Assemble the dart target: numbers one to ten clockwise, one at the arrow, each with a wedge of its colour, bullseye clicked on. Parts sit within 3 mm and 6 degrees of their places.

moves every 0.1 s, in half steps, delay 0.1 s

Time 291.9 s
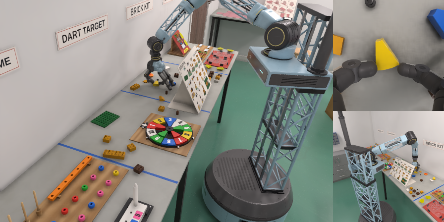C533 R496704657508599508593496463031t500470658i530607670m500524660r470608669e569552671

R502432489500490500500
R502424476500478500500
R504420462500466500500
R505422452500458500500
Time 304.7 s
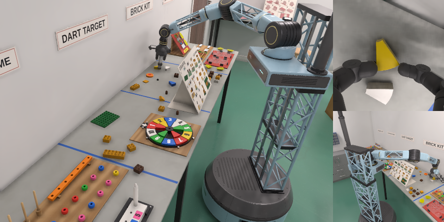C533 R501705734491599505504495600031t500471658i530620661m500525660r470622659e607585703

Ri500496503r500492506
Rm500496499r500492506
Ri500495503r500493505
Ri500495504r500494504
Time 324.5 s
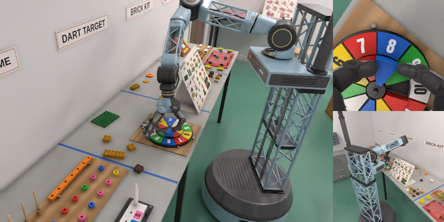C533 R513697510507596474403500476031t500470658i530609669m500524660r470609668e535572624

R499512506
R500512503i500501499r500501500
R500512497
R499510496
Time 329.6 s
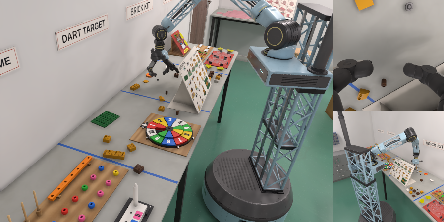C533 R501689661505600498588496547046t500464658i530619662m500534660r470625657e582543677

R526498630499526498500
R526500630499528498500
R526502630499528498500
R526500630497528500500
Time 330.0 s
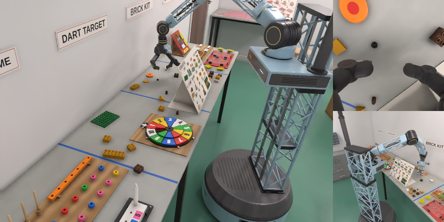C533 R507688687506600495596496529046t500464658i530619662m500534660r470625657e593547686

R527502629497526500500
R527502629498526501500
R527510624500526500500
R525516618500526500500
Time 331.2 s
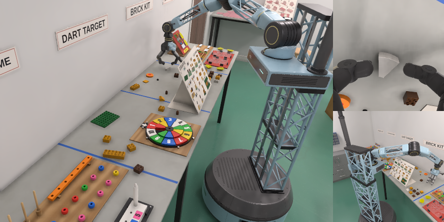C533 R517700734504599490600495495046t500464658i530619662m500534660r470625657e602570699

hold
R503506498
R504512495
R504518495e494506499
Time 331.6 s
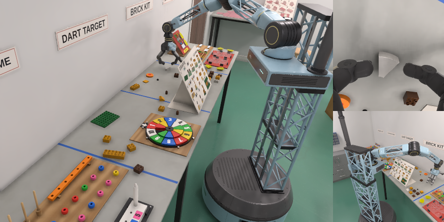C533 R517701734504599491600496495046t500464658i530619662m500534660r470625657e602570699

R500520497e493508498
R502516499e494508499
R502512499
hold
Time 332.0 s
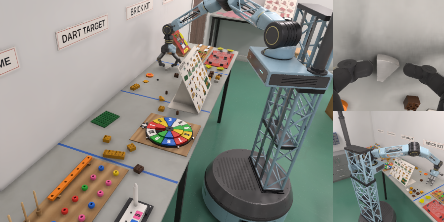C533 R518704733504599491600496495046t500464658i530619662m500534660r470625657e601571698

hold
hold
Rt500502500m500497500
Rt500506500m500493500
Rt500509500m500490500
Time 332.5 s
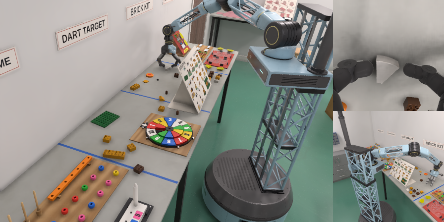C533 R518705733504599491600496495046t500464658i530619662m500533660r470625657e601571699

Rt500506500m500495500
Rt500505499m500495500
Rt500498500m500500501
Rt500500499i500504496m500497499r500498502
Ri500501499m500496498r500493506
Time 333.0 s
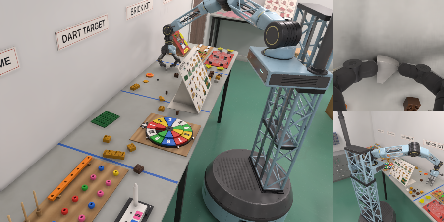C533 R518705733504599491600496495031t500471658i530619662m500526660r470625657e601571698

R500500500t500502499i500499501m500495498
Ri500498502r500492506
Ri500498501r500492506
Rt500503499r500492506
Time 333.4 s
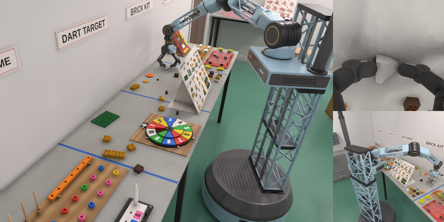C533 R518705733504599491600496495031t500470658i530616664m500525660r470618663e601571699

Ri500498501r500492505
R500498500i500495503r500494504
R500488500i500493504
R500474500i500494504r500497502
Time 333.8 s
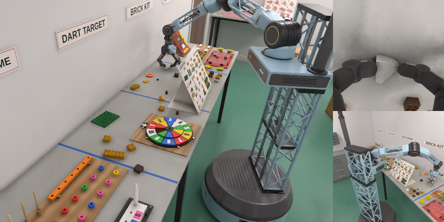C533 R518705733504599491600496495031t500470658i530613666m500525660r470608669e601571699

R499456496i500495503
R499442486500496500500
R495438456500484500500
R492448424500472500500
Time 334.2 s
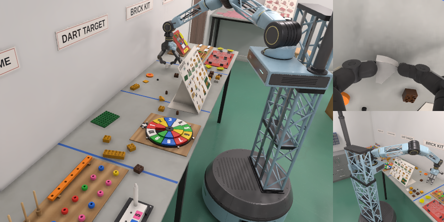C533 R518697732504600491600496496031t500470658i530606670m500525660r470606671e603566698

R489464397500464500500
R487478383498460501500
R488490375497458500500
R487496371499456498500e473466473
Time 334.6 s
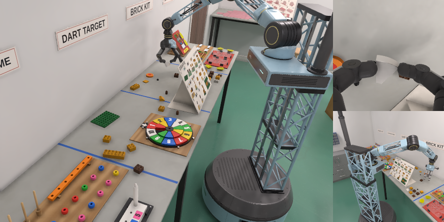C533 R515689714505600492598496519031t500470658i530606671m500525660r470606671e603554695

R484498370500454500500e466468470
R485498372500454500500
R488498372498456501500
R487500371498456501500
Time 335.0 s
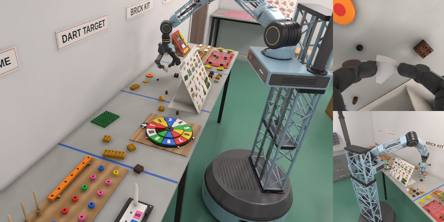C533 R513689688508600495587496549031t500470658i530606671m500525660r470606671e597547689

R487500371498456501500
R484498370500456500500
R487500371499456498500
R487498371499454498500
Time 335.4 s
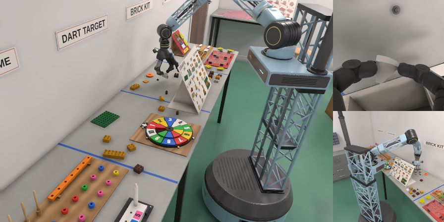C533 R510689662508600497568497573031t500470658i530605671m500525660r470606671e589544683

R487500371498454501500
R487498371498456501500
R488500372498456501500
R485500372498456501500
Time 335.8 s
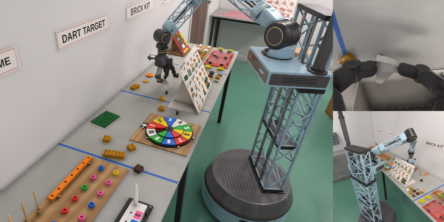C533 R507689636509600499541497591031t500470658i530605671m500525660r470606671e578543674

R487500371498456501500
R487498371498456501500
R488498372500456500500
R488498372500456500500
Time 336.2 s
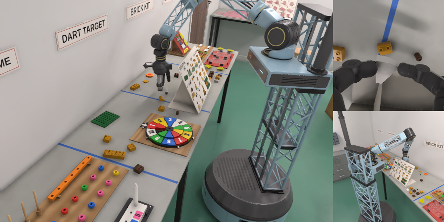C533 R504689610508600502511497599031t500470658i530605671m500525660r470606671e567545664

R488500372498456501500
R488500372498456501500
R490498371498460501500
R490498371500462500500
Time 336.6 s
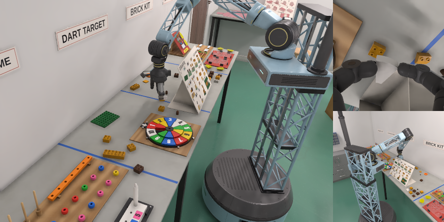C533 R501689585507600504480498598031t500470658i530605671m500525660r470606671e555548650

R491498373498468501500
R494500373498472501500
R497500371498478501500
R497500371500482500500
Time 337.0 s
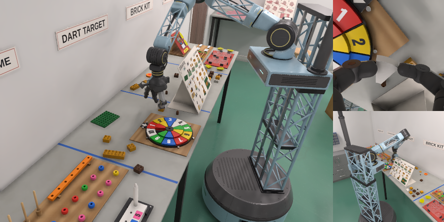C533 R499688559506600505457498590031t500470658i530605671m500525660r470606671e544552634

R501502373500486500500
R500506378498490501500
R502518397498492501500
R499530421498494501500
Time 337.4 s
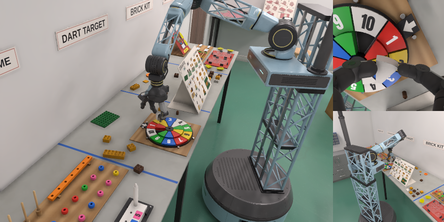C533 R499689533505600506448498585031t500470658i530605671m500524660r470606671e536556615

R501532457
R499524486
R502512499
hold
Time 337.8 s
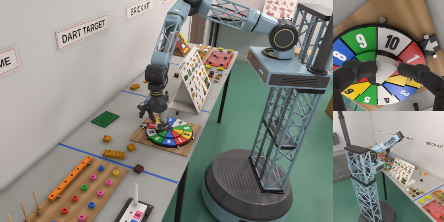C533 R498695522505600506445498584031t500470658i530605671m500524660r470606671e533562606

R500500500
R501500502
R500500503
hold
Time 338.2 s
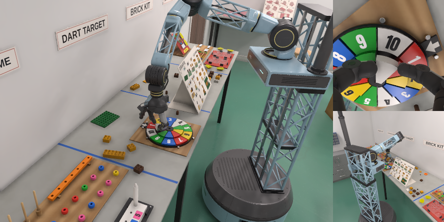C533 R499695522505600505446498584031t500470658i530605671m500524660r470606671e533562606

R500500503
R502502503498500507500
R504506505495500511500
R504510502
R503512500
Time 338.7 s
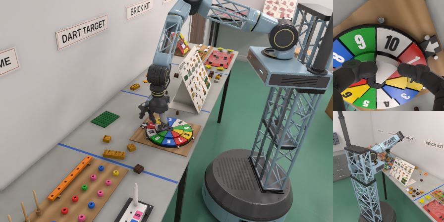C533 R499696522501600504446497584031t500470658i530605671m500524660r470606671e533561607

R502512499
R503510500
R501510502
R498512501
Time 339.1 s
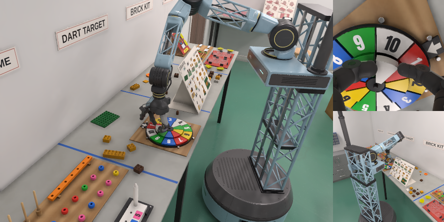C533 R499698522500600503446497584031t500470658i530605671m500524660r470606671e533562607

R497512500
R500510500
R500508500
hold
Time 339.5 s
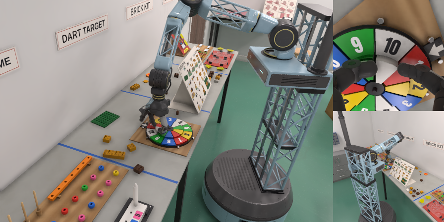C533 R499701523500600503446497584031t500470658i530605671m500524660r470606671e533563607

hold
hold
Rt500502499m500497499
Rt500501500m500499500
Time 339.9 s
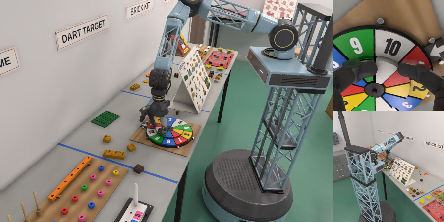C533 R499701523500600503446497584031t500470658i530605671m500524660r470606671e533564607

R500498500t500499500m500501500
hold
Rt500498500m500502500
Rt500497500i500508495m500504500r500508495
Rt500499500i500513491r500513491
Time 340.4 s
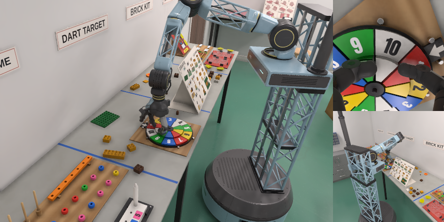C533 R499701522500600503446497584033t500470658i530605671m500525660r470606671e533564607

Ri500514490r500515489
R500498500i500511491r500511491
R500488500t500497500i500508494m500504500r500507494
R503476500m500503500
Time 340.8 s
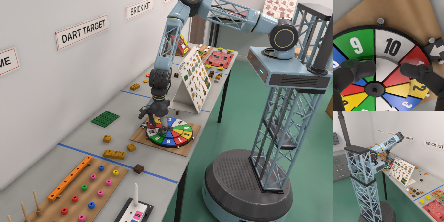C533 R499701522500600503446497584037t500468658i530619661m500529660r470620661e533564607

R501458502r500503498
R500448500t500499500m500501500
R500450500
R500464500
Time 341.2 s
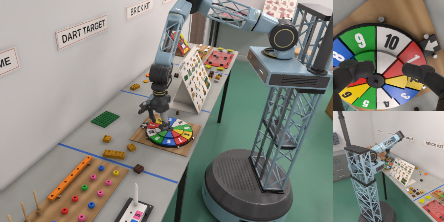C533 R499694523500600503446497584042t500466658i530624657m500532660r470625657e534559608

R500482500
hold
hold
Ri500500499
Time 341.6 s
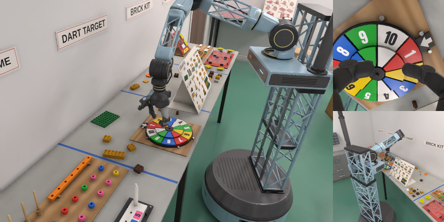C533 R499689523500600503446497584043t500466658i530624657m500532660r470625657e535556609

hold
Rt500498503i500499501m500502503r500498502
Rt500487512i500497503m500515512r500490508
Rt500464520i500485510m500536518r500482513
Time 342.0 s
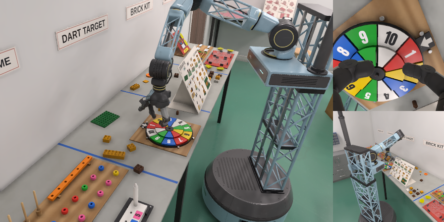C533 R499689522500600503446497584046t500465659i530620661m500534662r470624658e535556609

Rt500451516i500474516m500544515r500473517
Rt500460508i500478513m500537507r500477513
Ri500483508m500520501r500483509
Rt500486497m500509499r500491504
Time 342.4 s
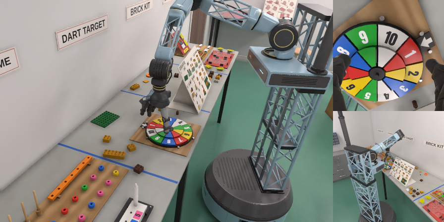C533 R499689522500600503446497584141t500417678i530597675m500582680r470597675e535556609

Rm500507499
hold
R500498510500504500500t500502499i500496500m500498499r500496500
R499494523500512500500t500507500i500493500m500491499r500493500
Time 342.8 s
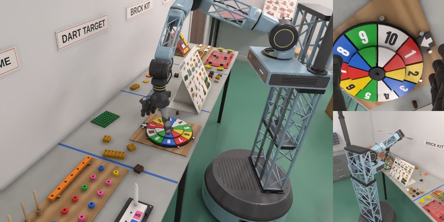C533 R499689523500600503446497584152t500408676i530591678m500590678r470590678e535556609

R495488548500524500500t500510500i500490500m500489499r500491500
R493482572498538501500t500511500i500490500m500490500r500490500
R490478594498550501500t500510500i500490500m500491500r500490500
R489476610500558500500t500508500i500490500m500490500r500489500
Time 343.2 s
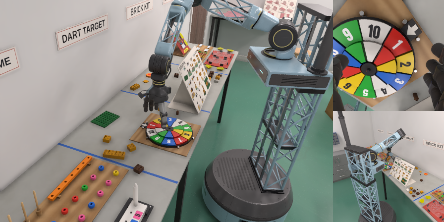C533 R498686533500600503464497593134t500420676i530578678m500577678r470578679e538552615

R488474613500562500500t500506500i500489500m500489500r500489500
R488474615499562498500t500506500i500489500m500489500r500489500
R488474615499562498500t500506500i500489500m500489500r500489500
R487474618502562499500t500507500i500489500m500489500r500489500
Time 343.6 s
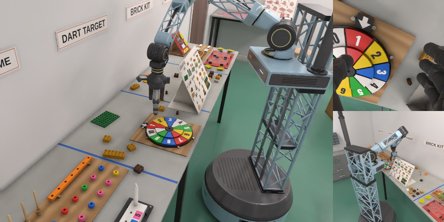C533 R496681556501600502506498600113t500427677i530565678m500564678r470565678e546543629

R489474617502562499500t500508499i500488500m500488500r500489499
R490474614500562500500t500509499i500488500m500488500r500489500
R489474617500564500500t500510499i500488500m500489500r500489500
R487476618500564500500t500510500i500495500m500495500r500495500
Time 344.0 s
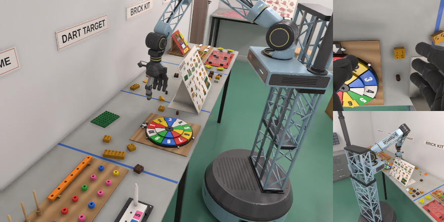C533 R494676580501600501549499587091t500436676i530551678m500550678r470552678e556536641

R487480621500564500500t500511500i500495500m500496500r500495500
R488486623500566500500t500511500i500497500r500496500
R487494624500568500500t500510500
R486500627500568500500t500501500i500498500m500498500r500498500
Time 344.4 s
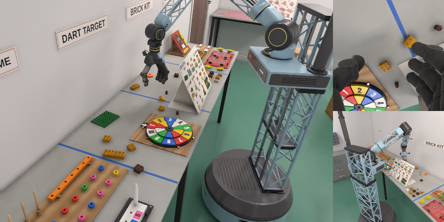C533 R492672605501600500583499556074t500448676i530545678m500545678r470546678e565530651

R488508625502566499500t500503500i500496500m500496500r500496500
R488512625502566499500t500502500i500499500m500499500r500499500
R487518618500564500500i500499500r500499500
R487522618500564500500t500506500i500499500m500499500r500498500
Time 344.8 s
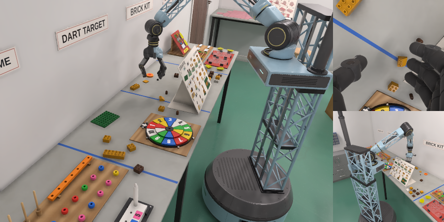C533 R489674630502600499599498512069t500451676i530543678m500543678r470543678e571530658

R489526617500562500500t500502500i500501500m500501500r500501500
R488526615503562500500
R488526613503562500500
R488526615501562502500
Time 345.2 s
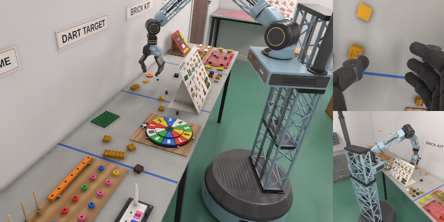C533 R487679653501600499595498468066t500454676i530543678m500543678r470543678e574535664

R489528617500562500500
R489528617500562500500
R488530613503562500500
R490532611503560500500
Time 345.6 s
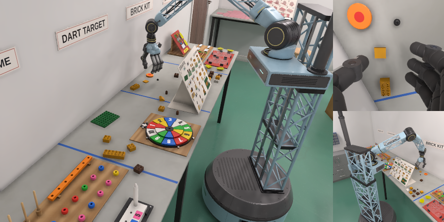C533 R485684677501600498572498430067t500454676i530544678m500544678r470544678e574542670

R490536599503554500500
R493544582500544500500
R493542552501530502500
R496536525
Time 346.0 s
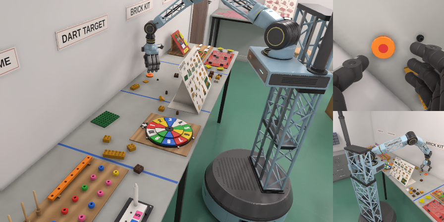C533 R483692696500600498543498410067t500454676i530544678m500544678r470544678e573552674

R498522504
hold
R502504499
hold
